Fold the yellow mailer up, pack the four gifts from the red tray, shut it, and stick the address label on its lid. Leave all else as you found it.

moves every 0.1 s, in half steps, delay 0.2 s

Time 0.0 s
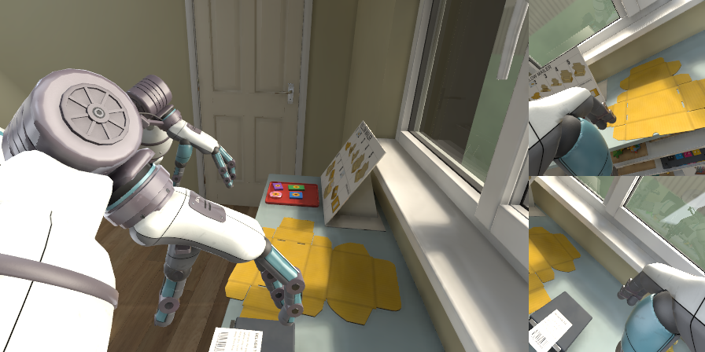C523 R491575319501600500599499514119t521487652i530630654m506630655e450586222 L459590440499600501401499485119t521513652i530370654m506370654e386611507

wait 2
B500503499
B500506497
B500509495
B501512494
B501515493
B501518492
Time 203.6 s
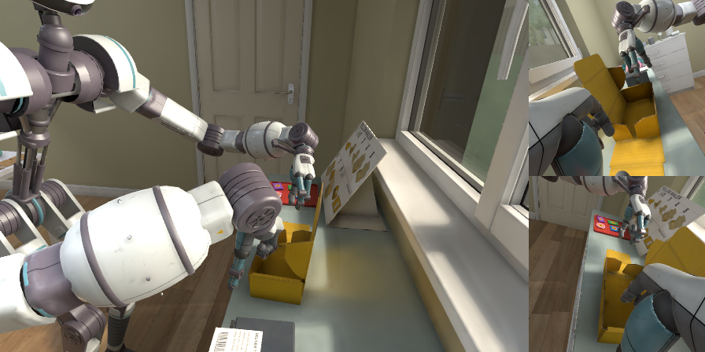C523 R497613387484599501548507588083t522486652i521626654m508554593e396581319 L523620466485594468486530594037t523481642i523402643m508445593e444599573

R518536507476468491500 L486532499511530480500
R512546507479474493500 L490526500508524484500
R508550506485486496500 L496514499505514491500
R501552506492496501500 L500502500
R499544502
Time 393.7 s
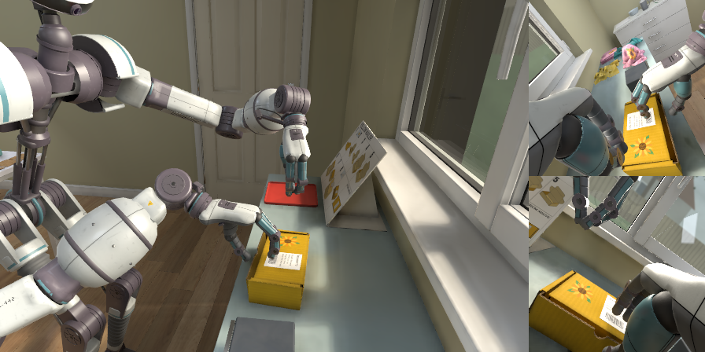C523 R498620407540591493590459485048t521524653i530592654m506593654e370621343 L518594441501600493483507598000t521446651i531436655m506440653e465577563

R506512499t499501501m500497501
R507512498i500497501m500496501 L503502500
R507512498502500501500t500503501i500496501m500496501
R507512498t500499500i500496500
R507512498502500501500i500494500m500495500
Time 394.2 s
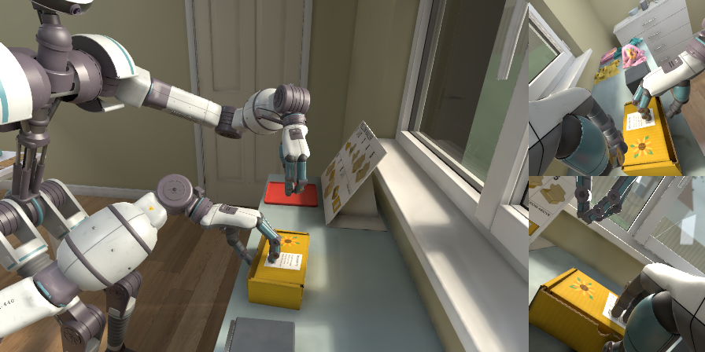C523 R499622406542591492589458485038t521530653i530588654m506590654e369622344 L518594441501600493483507598000t521446651i531436655m506440653e465577563

R507512498m500495500
R506512499500500503500m500495500
R504514498t500501500m500495500
Rt501508499i500493498m500498499
Rt502518496i500488496m500496498
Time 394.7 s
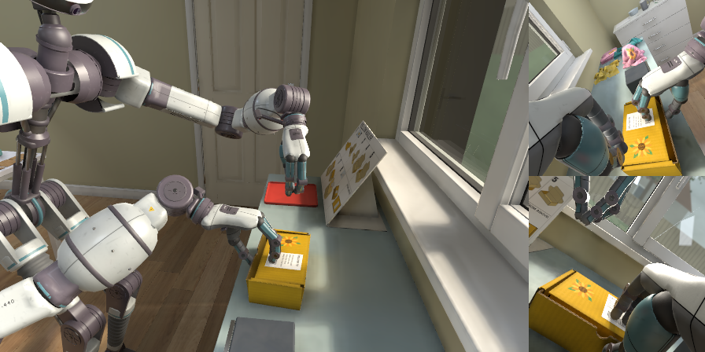C523 R500621406543590493589456485038t521527653i529584655m506586655e369622344 L518594441501600493483507598000t521446651i531436655m506440653e465577563

Rt502527493i500482494m500493497
Rt503528493i500480495m500492498
Rt502523494i500482495
Rt502515496i500485496
Rt501510498i500488498m500499501
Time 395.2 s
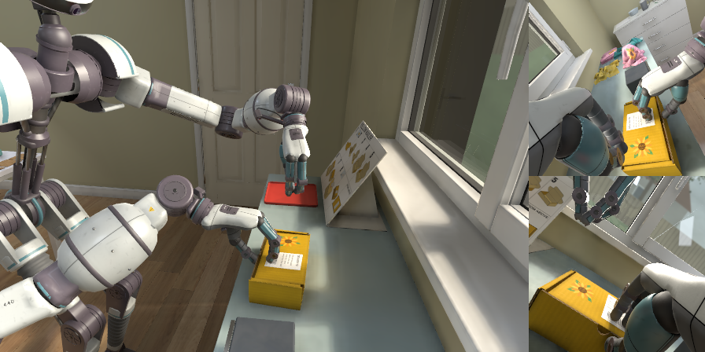C523 R500621406543590493588456484023t522537652i530581654m506580652e369622344 L518594441501600493483507598000t521446651i531436655m506440653e465577563

Rt501505499i500492498m500501501
Rt500496502i500503501m500504503
R503516500t500494501i500506500m500507502 L500502500t503484494i498514494m500503498
R500514500t500492502i500509501m500509503 L489498507t502498498i499501498m500491501
R494508501t500495501i500505500m500506502 L479494513t501523503i500483502m499470505
R489494501t500496500i500505500m500508502 L470490517t501531503i501469501m499466504
R483478502t500500499i500500499m500506502e502490488 L468490517t501534502i500468500m500470500
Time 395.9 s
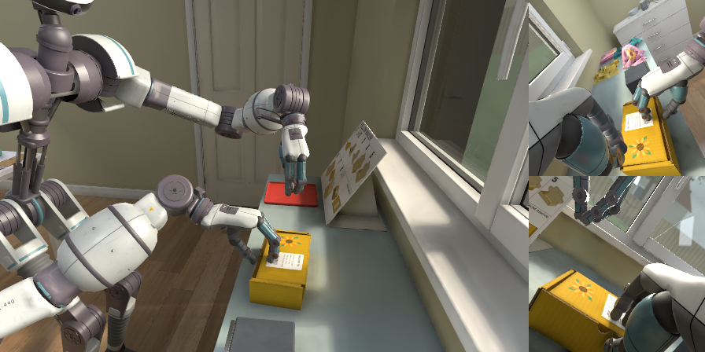C523 R500621406543590493589456485030t522532653i530584655m506583653e369622344 L517594442501600493483507598000t521446651i530435655m506438653e464577564

R471450497t500497500i500503500m500505501e504484480 L468492517t500523500i499479499
R455432492t500494500i500505500m500504499e500480474 L468492520t500512499i499491499
R446426487t500490500i500509500m500506499e496480471 L466494519
R446428481t500489500i500510500m500508499e491476467 L468490517
R446432471t500489500i500511500m500510500e485470462 L468492517
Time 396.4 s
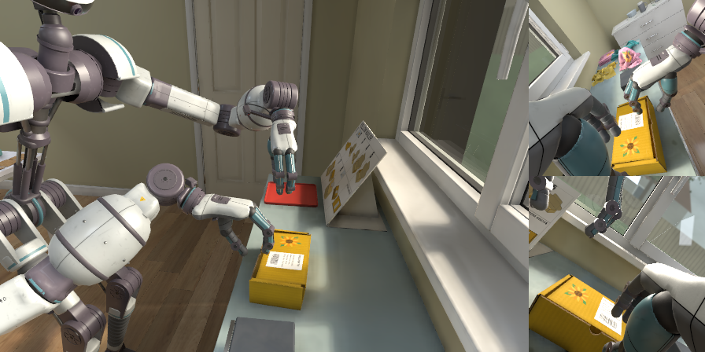C523 R494613406542590493589457484043t521527653i530589654m506592655e369620340 L510591446501600493483507598063t522484654i530400655m506400655e461577571

R447436461t500489500i500511500m500511500e479464454 L468492517
R446440453t500490500i500509500m500509500 L469494519
R447442451 L469494519
R460454457t500497500 L468492520
R481476476i500501500 L472492518
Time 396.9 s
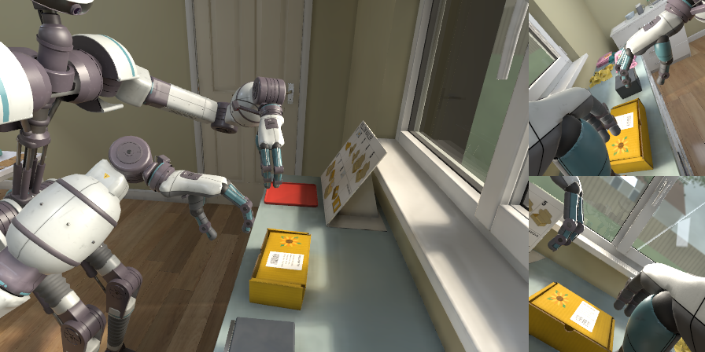C523 R480596398542590493589457485074t521511653i530606654m506606655e364612330 L501589451501600493483507598065t522485653i530399655m506399654e457575577

L483496512
hold
hold
L501500498
hold
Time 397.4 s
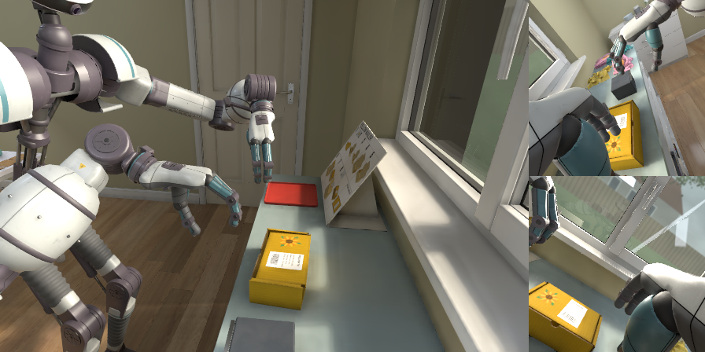C523 R475590393542591493589458485080t521508653i530608654m506608654e360607324 L496587454501600493483507598065t522485653i530399655m506399654e454574582

hold
hold
R501500498 L501502498
hold
hold
